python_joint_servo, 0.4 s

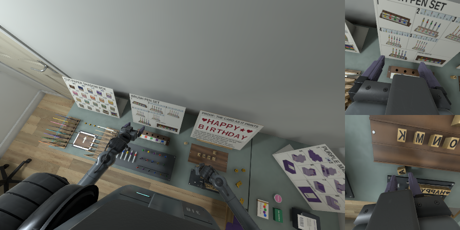R joints -22 35 -38 100 -21 -59 49, 156 -212 55, 0 0 -100, 31 -95 0, 33. L joints -46 22 -1 123 1 -35 21, 312 300 229, 67 0 -74, 0 -100 0, 94. Torso joints 782. Base. Camera 210 14 1006, 30 8 -95, 26 -97 0
right.servo_j([-0.391, 0.614, -0.659, 1.745, -0.360, -1.022, 0.849])
right.gripper.move(0.033)
left.servo_j([-0.797, 0.377, -0.025, 2.153, 0.014, -0.617, 0.369])
left.gripper.move(0.094)
torso.move(0.782)
base.move(0.000, 0.000, 0.000)

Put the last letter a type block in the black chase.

right.servo_j([-0.344, 0.612, -0.704, 1.699, -0.368, -1.006, 0.825])
left.servo_j([-0.797, 0.378, -0.025, 2.153, 0.012, -0.618, 0.370])
